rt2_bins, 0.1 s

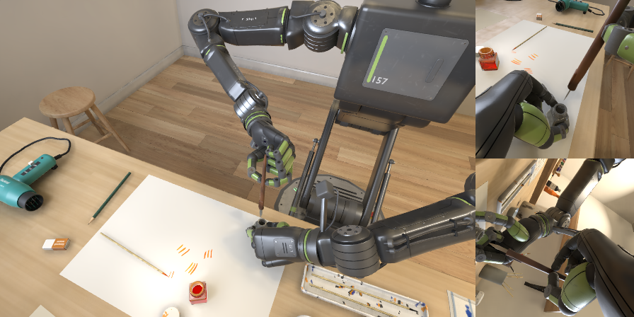R 467 -210 156, 99 2 -11, -1 100 7, 0, tips 18 35 107, 19 53 108, 7 44 67, -10 42 60, -22 40 54. L 481 -201 17, -53 -41 -74, -61 79 0, 15, tips 15 -25 124, 15 -64 126, 6 -45 62, -10 -43 56, -22 -42 51. Camera 780 -129 559, -63 -28 -72, -41 91 1

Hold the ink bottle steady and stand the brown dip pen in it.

0 128 128 127 128 128 128 255 128 128 128 128 128 128 128 128 128 128 128 128 128 128 128 128 128 128 128 128 128 254 128 128 128 128 128 128 128 128 128 128 128 128 128 128 128
